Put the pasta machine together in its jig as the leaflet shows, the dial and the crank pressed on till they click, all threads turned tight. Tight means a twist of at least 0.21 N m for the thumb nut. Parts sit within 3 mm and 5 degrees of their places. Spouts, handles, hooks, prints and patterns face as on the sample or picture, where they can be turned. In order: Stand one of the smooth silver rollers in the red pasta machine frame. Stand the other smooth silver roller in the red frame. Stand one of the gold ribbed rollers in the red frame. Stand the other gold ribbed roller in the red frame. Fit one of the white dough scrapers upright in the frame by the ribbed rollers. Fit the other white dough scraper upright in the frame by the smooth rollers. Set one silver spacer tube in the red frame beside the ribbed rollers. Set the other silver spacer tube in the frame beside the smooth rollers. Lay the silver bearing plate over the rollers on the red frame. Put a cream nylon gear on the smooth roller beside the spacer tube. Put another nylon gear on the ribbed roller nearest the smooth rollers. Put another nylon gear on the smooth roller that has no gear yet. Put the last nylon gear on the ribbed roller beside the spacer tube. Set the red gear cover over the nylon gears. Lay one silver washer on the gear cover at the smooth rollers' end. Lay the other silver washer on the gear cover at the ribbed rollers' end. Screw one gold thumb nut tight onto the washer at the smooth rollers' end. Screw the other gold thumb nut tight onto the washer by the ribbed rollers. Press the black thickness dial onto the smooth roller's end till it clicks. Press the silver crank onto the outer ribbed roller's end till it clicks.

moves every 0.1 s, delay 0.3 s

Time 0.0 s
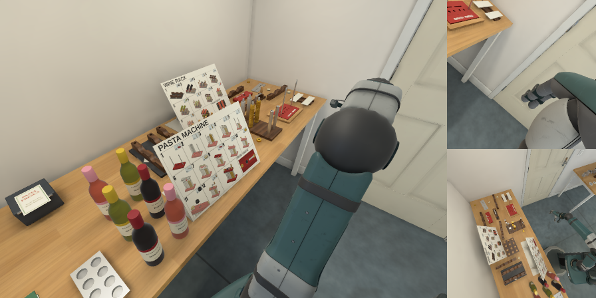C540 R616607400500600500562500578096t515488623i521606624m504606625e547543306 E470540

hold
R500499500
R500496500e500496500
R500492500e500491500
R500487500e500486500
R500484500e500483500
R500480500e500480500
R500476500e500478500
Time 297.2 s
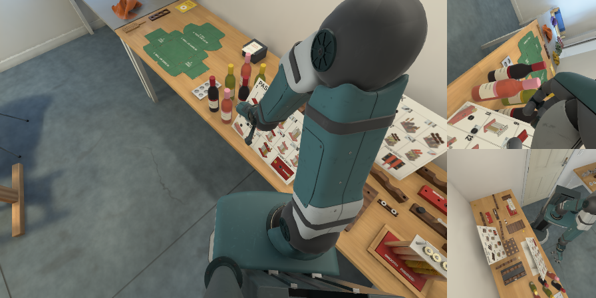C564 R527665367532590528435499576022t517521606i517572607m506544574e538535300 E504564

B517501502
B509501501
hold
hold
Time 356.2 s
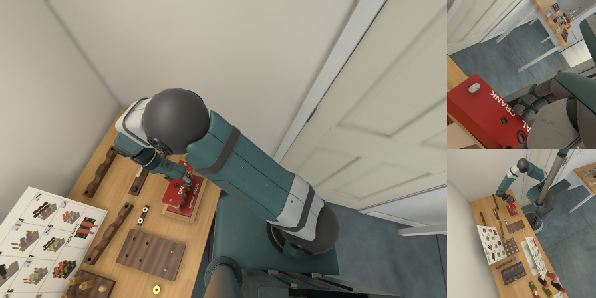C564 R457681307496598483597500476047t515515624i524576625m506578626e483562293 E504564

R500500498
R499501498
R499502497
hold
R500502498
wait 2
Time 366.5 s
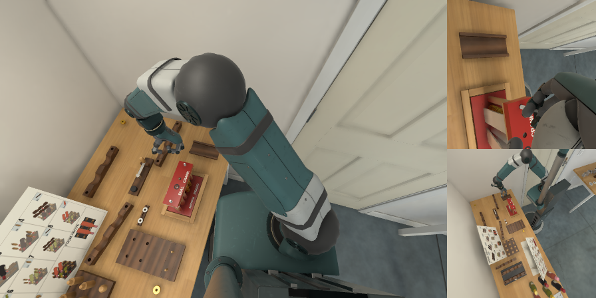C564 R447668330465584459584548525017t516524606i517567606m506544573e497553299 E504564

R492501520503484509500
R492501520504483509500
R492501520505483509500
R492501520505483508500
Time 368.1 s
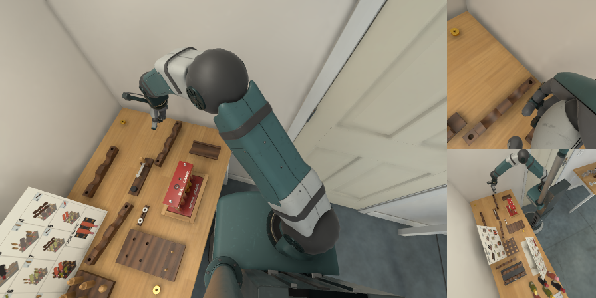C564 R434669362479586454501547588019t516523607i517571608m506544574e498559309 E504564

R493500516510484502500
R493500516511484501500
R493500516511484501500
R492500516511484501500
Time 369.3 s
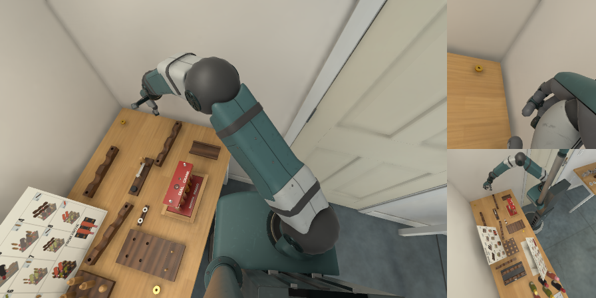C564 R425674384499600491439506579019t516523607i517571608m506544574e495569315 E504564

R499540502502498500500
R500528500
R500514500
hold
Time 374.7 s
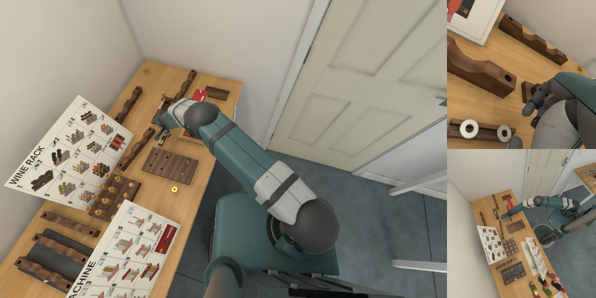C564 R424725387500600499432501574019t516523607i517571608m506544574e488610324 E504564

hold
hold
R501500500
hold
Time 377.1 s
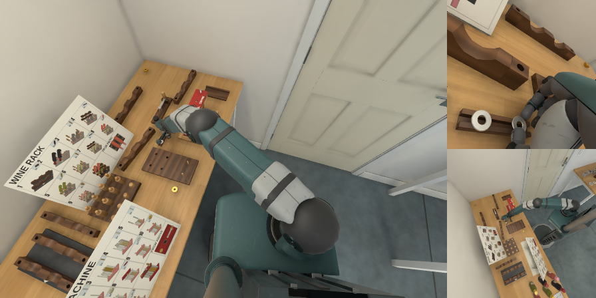C564 R424730387500600499432501574007t517533605i517565608m506544572e488614324 E504564

R500484500
R500485500
hold
hold
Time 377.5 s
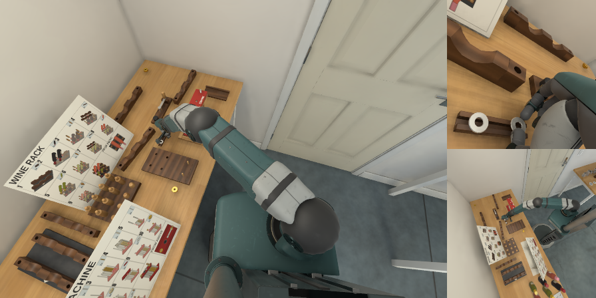C564 R424727387500600500432500574007t517532606i518564607m506544569e488609324 E504564

R500500500
hold
hold
R501488500
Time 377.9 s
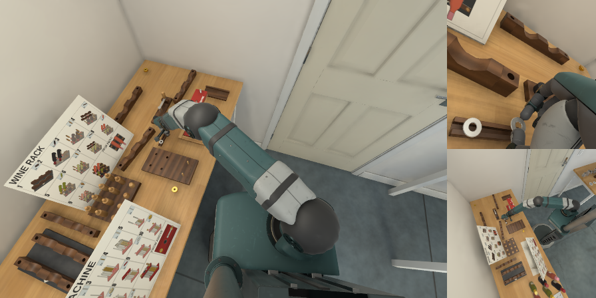C564 R424724387500600500432500574007t517532606i518564607m506544568e488608324 E504564

R502475500
R505461500501500500500
R510453500500501500500
R517449501500502500500t500502500i500498500
R525451500500503500500m500500499
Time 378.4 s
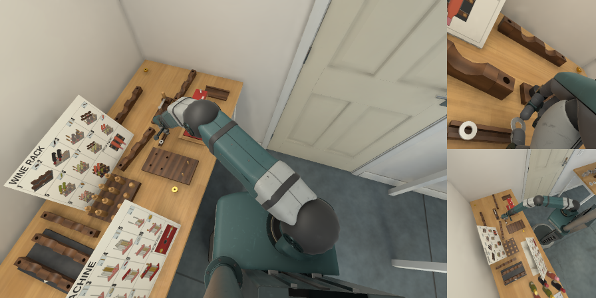C564 R424717387500600500432500574007t517532606i518564607m506544568e488599323 E504564

R533456500500504500500t501503499m500500498
R539461501499505499500t501504498i501497498
R543465501499506499500m500501498
R546467502499506499500
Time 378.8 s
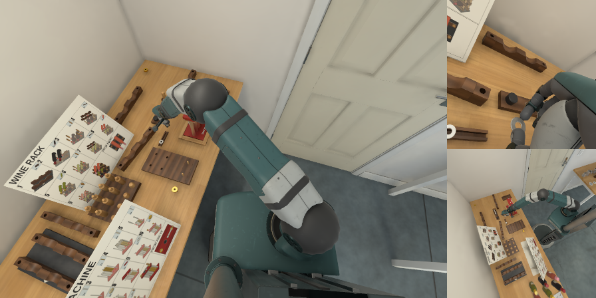C564 R432697387499600501435499576006t517532606i518563608m506544568e495578321 E504564

R546469501500507500500i500496499m500500498
R543471501500506500500
R534477501499505499500
R525483502499504499500
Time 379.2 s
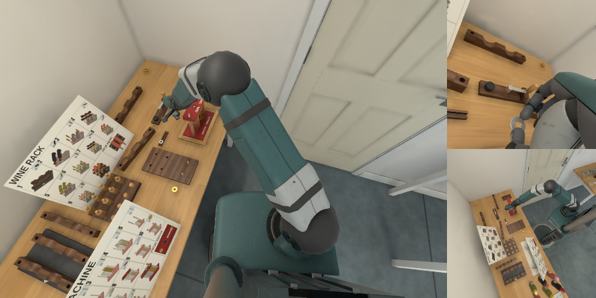C564 R449683387500600501441499581007t518533606i518564608m506545565e505562318 E504564

R513492502
R506497502
hold
hold
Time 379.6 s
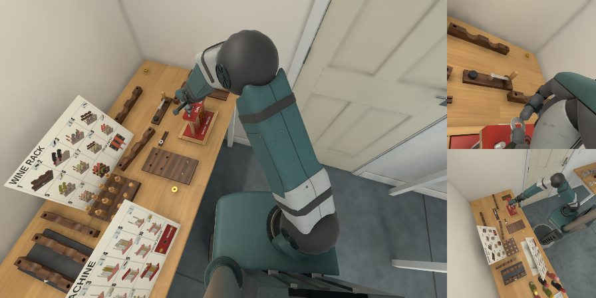C564 R462674387500600500447500585006t518533606i518564608m506544564e511555315 E504564

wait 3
R499501500
hold
R500500500
hold
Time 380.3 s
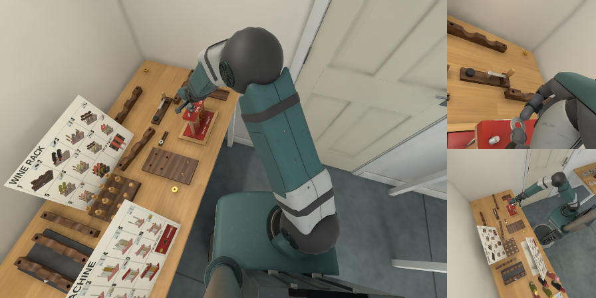C564 R463674387500600500447500585006t518533606i518564608m506544564e512555316 E504564

hold
R501507497
R502513494
R502516493
R502513494
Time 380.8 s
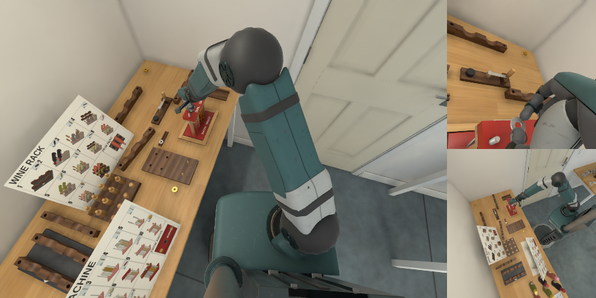C564 R462674387500600500447500585006t518533606i518564608m506544564e511555316 E504564

R501511497
R501509499
R500507500
R500505500
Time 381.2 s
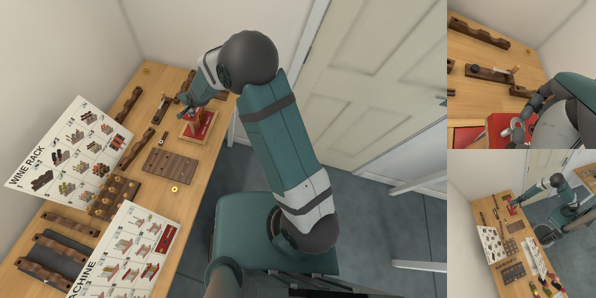C564 R463680385500600500447500585006t518533606i518564608m506544564e510558317 E504564

R500504500
R500503500
R500502500
hold
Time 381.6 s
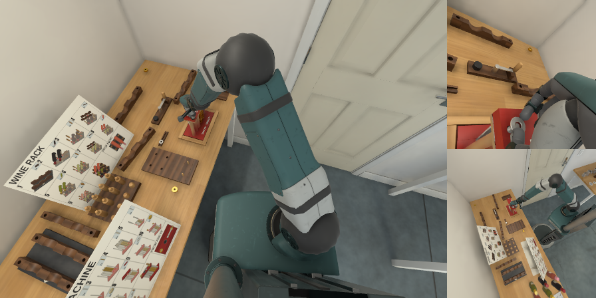C564 R463683385500600500447500585006t518533606i518564608m506544564e509559318 E504564

hold
hold
R501502500
R501505500
R500507500
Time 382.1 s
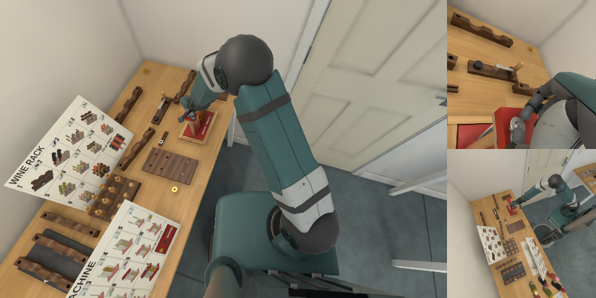C564 R463684385500600500447500585006t518533606i518564608m506544564e509560319 E504564

R500507500
R500505500
hold
hold
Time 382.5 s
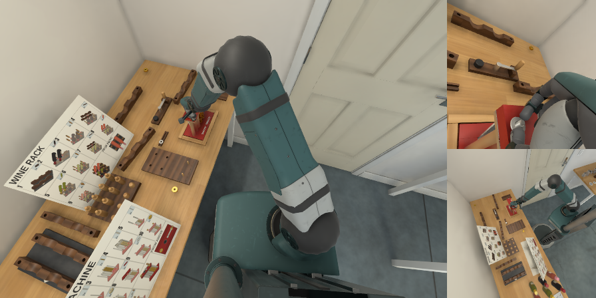C564 R463686385500600500447500585006t518533606i518564608m506544564e509561320 E504564

hold
Rt500502499i501498499
Rt500499500i500499500
Rt500498500i500502500
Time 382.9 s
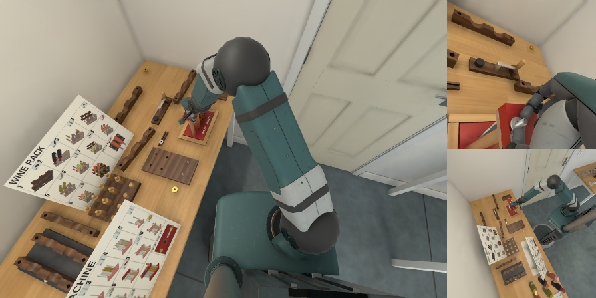C564 R463687385500600500447500585006t518533606i518564608m506544564e509562320 E504564

Rt500495501i499505500
Rt499492502i499507500m500500502
Rm500499506
Rt499496499m500500506
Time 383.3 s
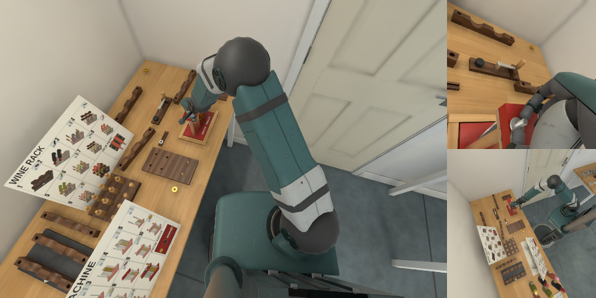C564 R463687385500600500447500585009t518531606i517566608m506544564e509562320 E504564

Rt500498499m500500506
Ri500500499m500500504
Rm500500503
R500496500
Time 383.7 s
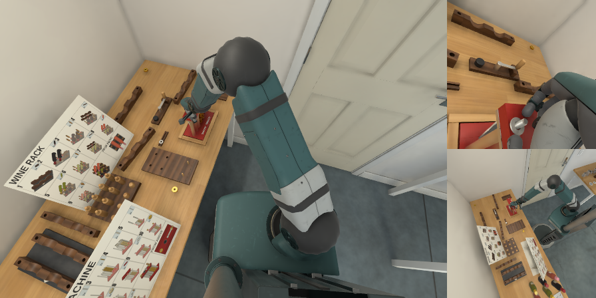C564 R463687385500600500447500585018t517524606i517571608m506544571e509562320 E504564

R500491500m500500501
R500484500
R500480500
R500478500
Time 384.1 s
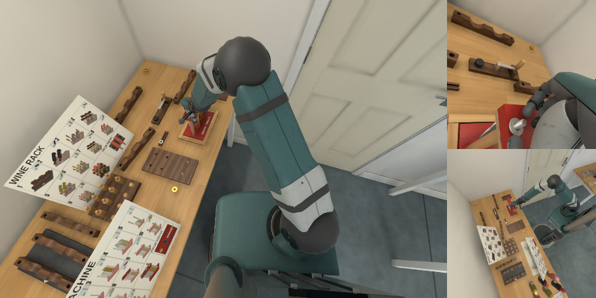C564 R463685385500600500447500585018t517524607i517570607m506544574e509561319 E504564

R500481500
R500487499
R500494500
hold
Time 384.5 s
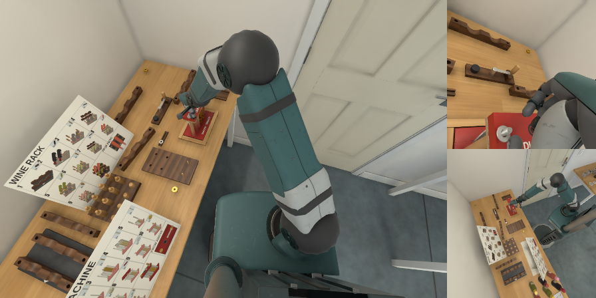C564 R463677385500600500447500585018t517524607i517570607m506543574e511555316 E504564

hold
R498498499500499500500t500499500i500501500
R494497498
R489503497500498500500
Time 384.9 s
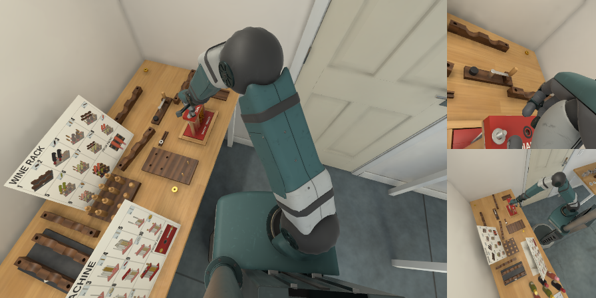C564 R463675385500600500447500585018t517524607i517570607m506543574e512555315 E504564

R484513497500497500500
R476523495500496500500
R469530493500495500500
R465534492500494500500
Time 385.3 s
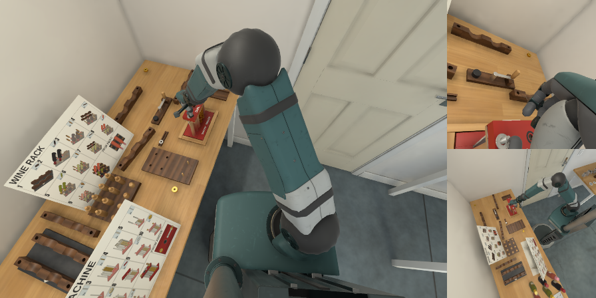C564 R459677384500600500444500583020t517523607i517571607m506543574e509556316 E504564

R463536491501494500500
R463536491501494501500
R463536491500494501500
R463536491500494500500
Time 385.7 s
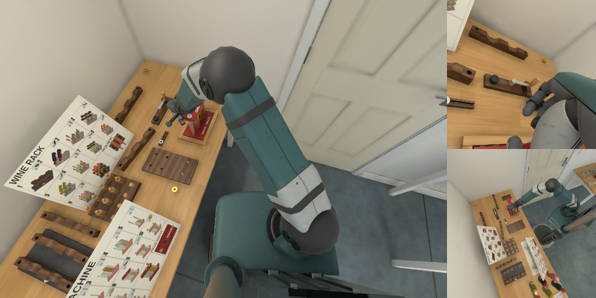C564 R446690381500600500438501578020t517523607i517571607m506543574e500568319 E504564

R463536491500494500500
R465535491501495501500
R468532492501495501500
R477526494
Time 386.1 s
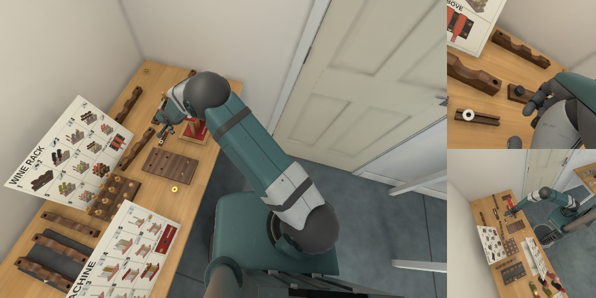C564 R431706378501600500431501573020t517523607i517571607m506543574e490583320 E504564

R487521497500498500500
R495512498
R498504499
hold
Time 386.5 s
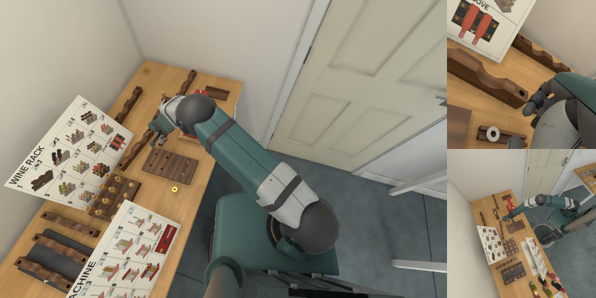C564 R421717376500600500428500569020t517523607i517571607m506543574e485597319 E504564

hold
hold
R500507500
R500516500
R500523500
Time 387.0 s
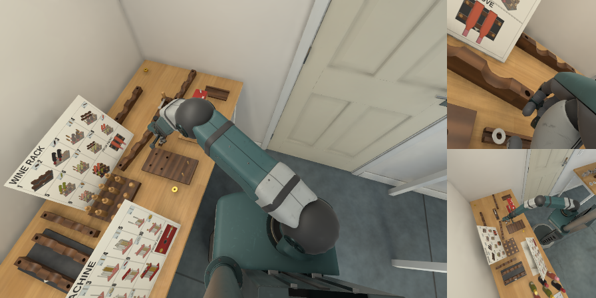C564 R420718375500600500427500569020t517523607i517571607m506543574e485598319 E504564

R500523500
R500519500
R500514500
R501508499
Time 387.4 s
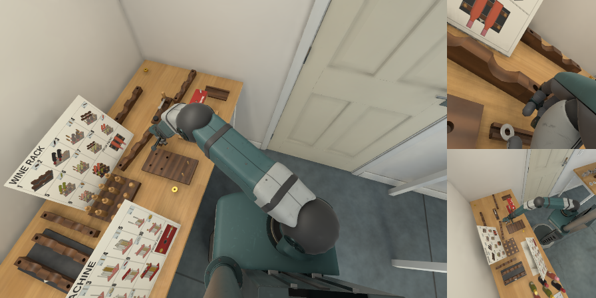C564 R420726375500600500427500569020t517523607i517571607m506543574e484605320 E504564

hold
hold
R500500500
Rt500505500i500495500
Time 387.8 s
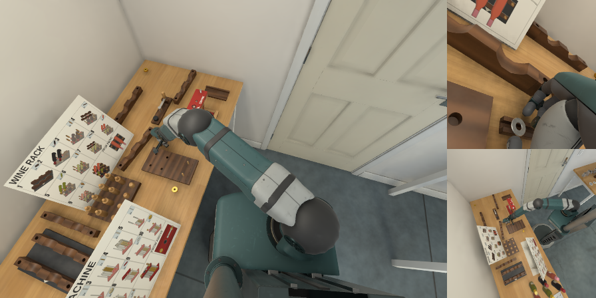C564 R420730375500600500427500569020t517523607i517571607m506543574e484609320 E504564

hold
Ri500495500
Ri500495500
Rt500501500i500495500
Rt501502500i501495500
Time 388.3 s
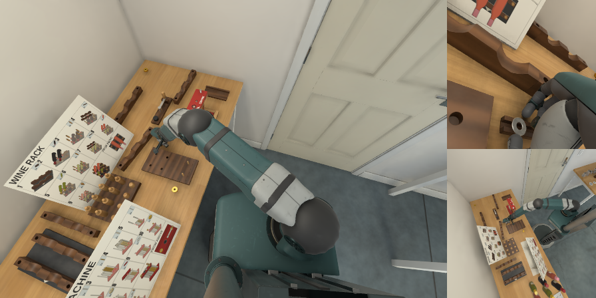C564 R420730375500600500427500569014t517527607i517567608m506543574e484609320 E504564

Rt501503500i501495500
Rt500504500i500495500
Rt500502500i500498500
Rt500501499i500498499
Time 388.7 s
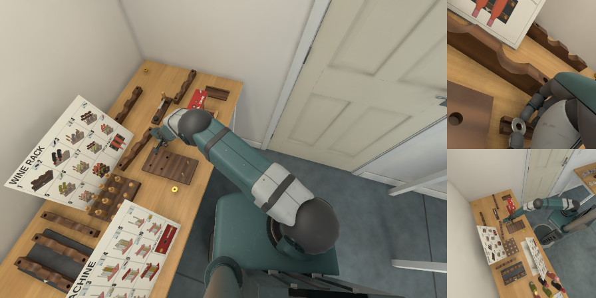C564 R420730375500600500427500569009t518529607i518562608m506543574e484609320 E504564

R501500500t500503498i501497498m500500497
R500497500
R500492500t500504498i501495498m500500497
R500485500m500500497
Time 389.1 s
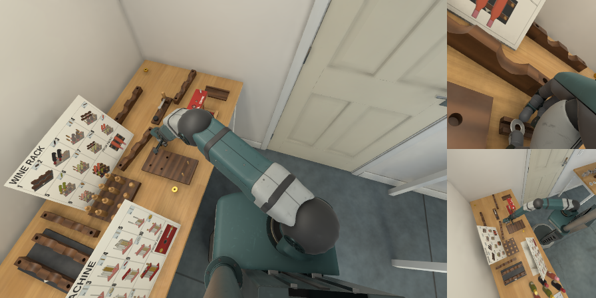C564 R420730375500600500427500569007t518530607i518561608m506543574e484609320 E504564

R500482500m500500497
R500488500m500500497
hold
R500500500m500500497
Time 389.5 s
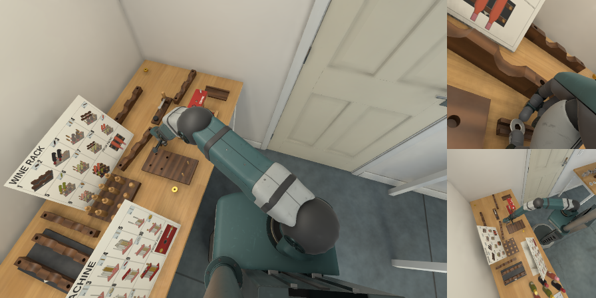C564 R420726375500600500427500569007t518530607i518561608m506543570e484604320 E504564

hold
hold
R501489500m500501499
R501476500
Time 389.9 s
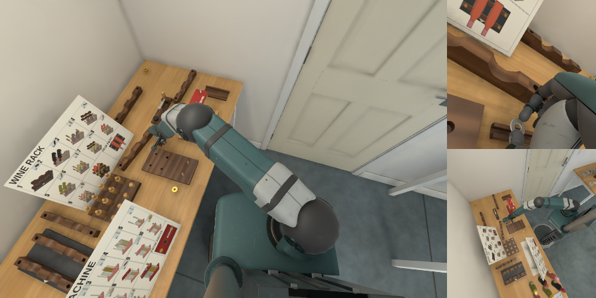C564 R420724375500600500427500569007t518530607i518561608m506544566e484603320 E504564

R501462501
R502455502500501500500
R507451508500502500500
R513452514500503500500
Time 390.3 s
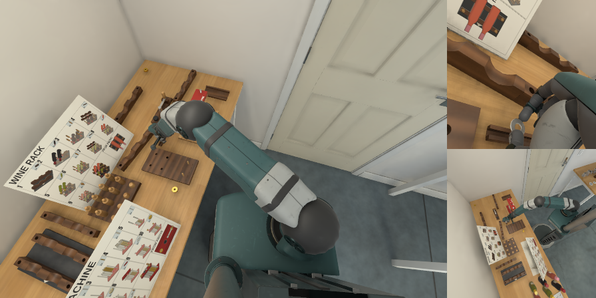C564 R420718375500600500428500569007t518530607i518561608m506544565e485595319 E504564

R522459521500505500500
R529467528500507500500
R534476533499508500500
R537482535500508499500
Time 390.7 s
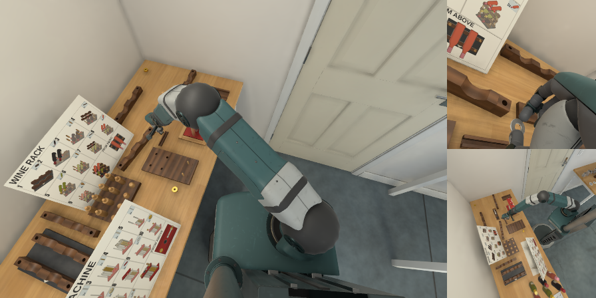C564 R424698379500600501430499571007t518530607i518561608m506544565e491580318 E504564

R539486536500508499500
R539487536500509500500
R540487536500509500500
R541487535500509500500
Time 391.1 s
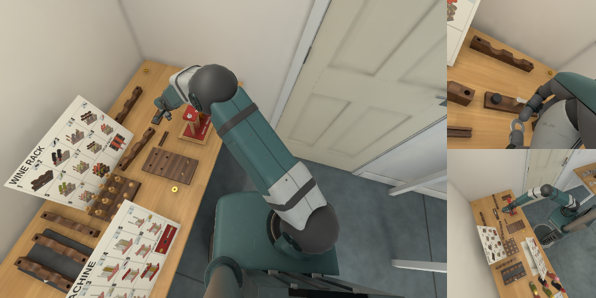C564 R438689392500600500438500579007t518530607i518561608m506544565e499575322 E504564

R542486535500509500500
R542486534500508500500
R540487532500508500500
R538489529500507500500
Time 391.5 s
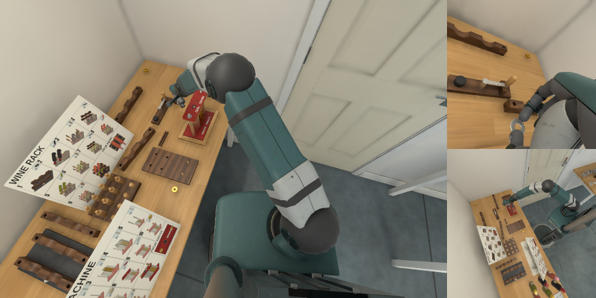C564 R454683406500600500449500586007t518530607i518561608m506544565e507573327 E504564

R531490524500506500500
R523493517500504500500
R512496509
hold
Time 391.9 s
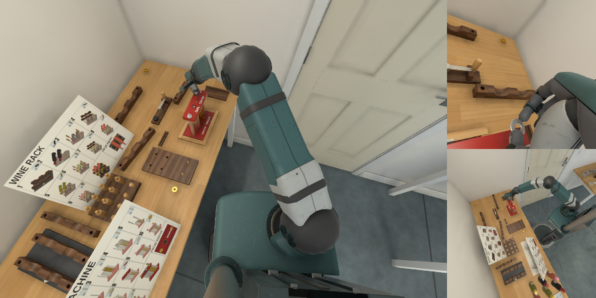C564 R469678419500600500459500591007t518530607i518561608m506544565e515572330 E504564

R501500500500500500500
R501500500
hold
hold
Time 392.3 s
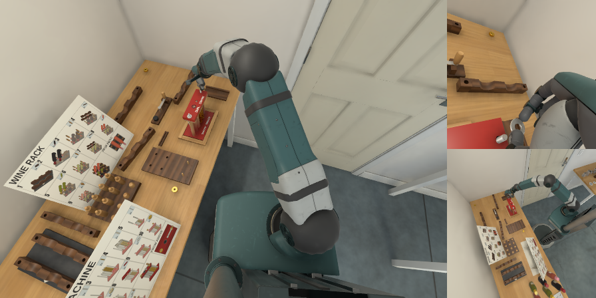C564 R474677422500600500461500592007t518530607i518561608m506544565e516572331 E504564

R501507497
R502512495
R502513496
R501510499
R500508500
